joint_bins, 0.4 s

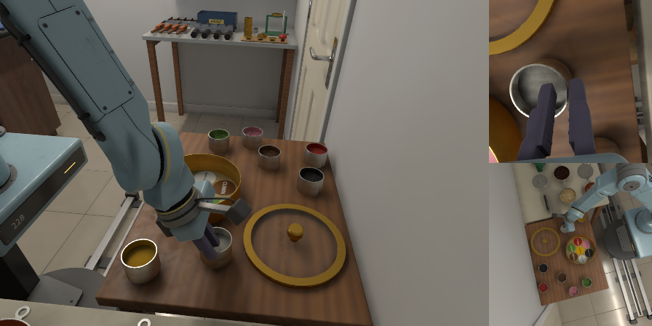R joints 19 39 7 115 18 3 148, 584 -115 56, 41 -1 -91, -3 -100 0, 14. Torso joints 520. Base. Camera 650 -412 450, -4 81 -59, 100 8 4

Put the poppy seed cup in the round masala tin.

127 131 129 129 130 124 129 50 128 128 128 128
